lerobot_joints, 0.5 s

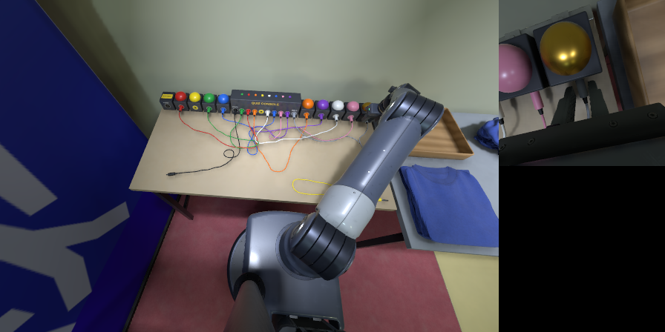R joints 34 76 34 14 54 -40, 676 -361 39, 33 1 -94, 0 -100 -1, 22. Torso joints 498. Base. Head 5 62. Camera 6 158 729, 47 4 -88, 9 -100 0
{"j1.pos": 33.9, "j2.pos": 76.0, "j3.pos": 34.1, "j4.pos": 13.9, "j5.pos": 54.5, "j6.pos": -40.4, "grip.pos": 20, "t1.pos": 498.0, "forward.pos": 0.0, "left.pos": 0.0, "turn_left.pos": 0.0, "pan.pos": 5.0, "tilt.pos": 61.9}

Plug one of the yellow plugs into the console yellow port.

{"j1.pos": 35.1, "j2.pos": 62.7, "j3.pos": 51.7, "j4.pos": 11.9, "j5.pos": 48.4, "j6.pos": -31.7, "grip.pos": 20, "t1.pos": 498.0, "forward.pos": 0.0, "left.pos": 0.0, "turn_left.pos": 0.0, "pan.pos": 5.0, "tilt.pos": 61.9}
